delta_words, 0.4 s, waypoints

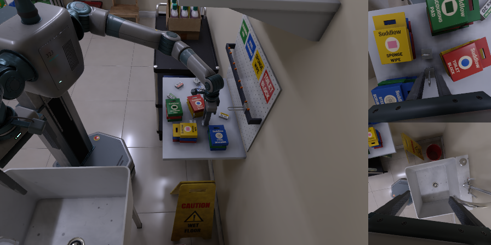R -349 568 286, 0 100 0, -29 0 -96, 128. L 178 933 771, 0 100 0, -7 0 100, 32. Base. Camera 974, 5 78 62, 100 -7 0

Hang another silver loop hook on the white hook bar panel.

R right 0 L right 1 up 2 tipaway 0 close 32 B500500500
